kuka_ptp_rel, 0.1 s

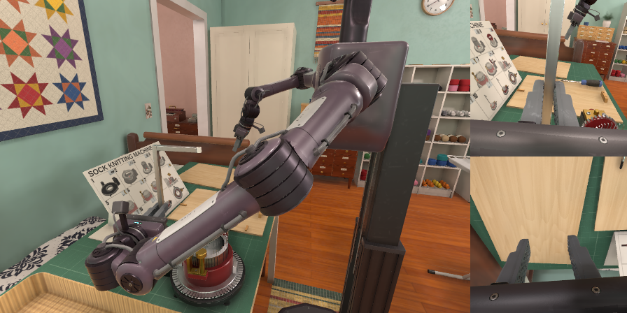R joints 97 72 -111 115 -63 -23 -49, 485 -337 219, 36 -10 -93, 5 99 -9, 44. L joints 44 57 -82 53 29 89 -101, 513 308 225, 11 -99 1, -99 -11 0, 11. Torso joints 904. Base. Camera 163 794 560, 27 -91 -32, -96 -28 0

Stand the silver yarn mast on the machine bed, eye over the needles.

L: PTP_REL {A1 -0.27, A2 -0.49, A3 0.25, A4 -0.78, A5 -0.09, A6 0.37, A7 -0.21}
L: GRIP(0.0)
